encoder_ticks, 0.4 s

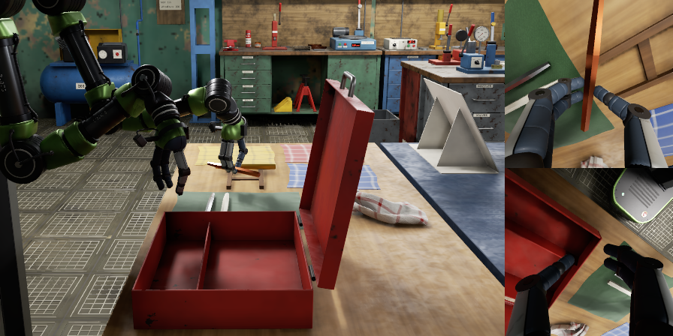R joints -3 0 126 -32 -98 -139, 464 -257 145, 0 -1 -100, -64 77 0, 43, tips 0 -30 145, 12 30 147, -12 30 147. L joints -15 17 92 -38 -93 -116, 586 155 74, 0 0 -100, 55 83 0, 12, tips 0 14 144, 12 -14 146, -12 -14 146. Torso joints 681. Base. Camera 671 -1552 545, -2 96 -27, 100 2 0
2009,2047,3484,1686,933,465,43,0,-30,145,12,30,147,-12,30,147,1876,2240,3092,1617,990,730,12,0,14,144,12,-14,146,-12,-14,146,681,0,0,2048

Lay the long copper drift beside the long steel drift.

2009,2047,3484,1686,933,465,43,0,-31,145,12,29,146,-12,29,146,1823,2198,3150,1663,1050,619,0,0,0,137,12,-1,141,-12,-2,141,681,0,0,2048
